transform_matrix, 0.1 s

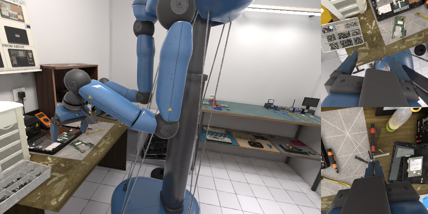R 322 -457 74, 18 -19 -97, -36 -93 11, 8. L 402 89 186, 21 -29 -93, -82 -57 0, 94. Base. Camera 273 712 491, -32 -90 -29, -95 31 10
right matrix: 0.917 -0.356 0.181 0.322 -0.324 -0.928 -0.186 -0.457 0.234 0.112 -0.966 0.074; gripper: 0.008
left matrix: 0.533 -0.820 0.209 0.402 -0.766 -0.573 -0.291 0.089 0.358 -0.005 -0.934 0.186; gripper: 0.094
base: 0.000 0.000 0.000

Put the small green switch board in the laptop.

right matrix: 0.905 -0.360 0.226 0.362 -0.331 -0.930 -0.159 -0.418 0.268 0.069 -0.961 0.079; gripper: 0.000
left matrix: 0.533 -0.820 0.209 0.402 -0.766 -0.573 -0.291 0.089 0.359 -0.005 -0.934 0.186
